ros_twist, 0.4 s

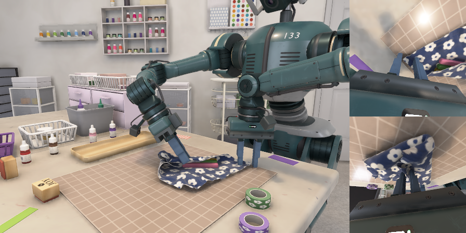R 472 -46 37, -29 49 -82, -78 -62 -9, 12. L 336 59 16, 0 -1 -100, 68 -74 1, 29. Base. Camera 889 360 271, -67 -71 -21, -73 68 -1

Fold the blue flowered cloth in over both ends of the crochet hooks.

right_twist: {linear: {x: 0.000, y: 0.000, z: 0.000}, angular: {x: 0.00, y: 0.00, z: 0.00}}
right_gripper: {position: 0.012}
left_twist: {linear: {x: 0.011, y: -0.012, z: 0.000}, angular: {x: 0.00, y: 0.00, z: 0.00}}
left_gripper: {position: 0.014}
cmd_vel: {linear: {x: 0.000, y: 0.000}, angular: {z: 0.000}}
